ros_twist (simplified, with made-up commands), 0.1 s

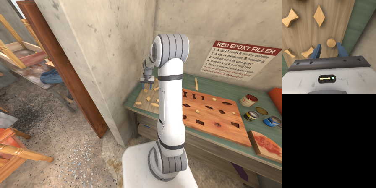R 582 -40 59, -1 0 -100, 30 95 0, 53. Base. Camera 3 134 626, 67 -14 -73, -21 -98 0

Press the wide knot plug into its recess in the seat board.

twist: {linear: {x: 0.013, y: 0.015, z: -0.011}, angular: {x: 0.00, y: 0.00, z: 0.00}}
gripper: {position: 0.053}
cmd_vel: {linear: {x: 0.000, y: 0.000}, angular: {z: 0.00}}
